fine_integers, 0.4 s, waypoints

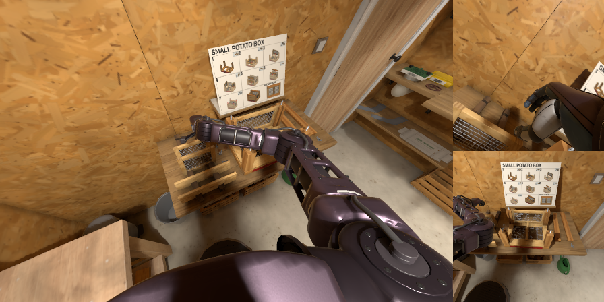R 607 28 262, 31 12 -94, 94 14 32, 35, tips 12 16 105, 18 63 106, 4 63 105, -11 63 102, -23 65 92. Base. Head -11 54. Camera 122 -16 754, 57 -11 -81, -20 -98 0
60697,2768,26160,19182,22448,4411,3475,1243,1577,10485,1795,6321,10588,356,6303,10534,-1055,6346,10199,-2340,6522,9177,0,0,0,-1990,9498

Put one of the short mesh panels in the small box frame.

60803,6033,21704,18447,23501,3025,3958,1251,1269,10482,1792,6557,10558,360,6565,10529,-1052,6603,10191,-2340,6762,9165,4,-6,-2,-1989,9493
